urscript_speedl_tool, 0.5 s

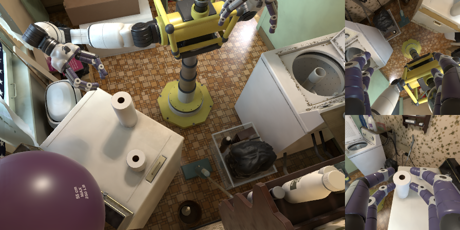R -373 1045 665, 78 49 -39, -45 0 -89, 48, tips 30 -37 235, 29 37 235, -29 37 235, -29 -37 235. L 346 845 859, 0 100 0, -98 0 18, 202, tips 29 117 235, 29 -117 235, -29 -117 235, -29 117 235. Camera 1452, 0 91 41, 100 0 0

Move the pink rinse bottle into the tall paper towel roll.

speedl(in_tool([-0.002, 0.000, -0.013, 0.00, 0.00, 0.00]), a=5) # right
rq_move(194) # right
set_thumb([0.000, 0.000, 0.000]) # right
set_index([0.000, 0.000, 0.000]) # right
set_middle([0.000, 0.000, 0.000]) # right
set_ring([0.000, 0.000, 0.000]) # right
speedl(in_tool([0.000, 0.000, 0.000, 0.00, 0.00, 0.00]), a=5) # left
rq_move(0) # left
set_thumb([0.000, 0.000, 0.000]) # left
set_index([0.000, 0.000, 0.000]) # left
set_middle([0.000, 0.000, 0.000]) # left
set_ring([0.000, 0.000, 0.000]) # left
